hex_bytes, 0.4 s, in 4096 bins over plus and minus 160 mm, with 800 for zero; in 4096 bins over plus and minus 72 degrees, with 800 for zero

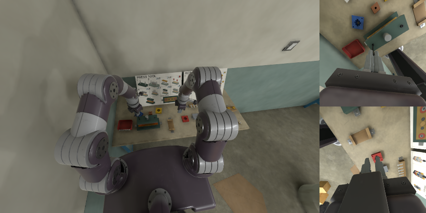R 156 710 453, 0 100 0, 5 0 100, 18. L -164 671 400, 0 100 1, 79 1 -61, 4. Camera 881, 0 82 57, 100 0 0

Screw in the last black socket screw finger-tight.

800800800800800800CF5802802784802801809FFF
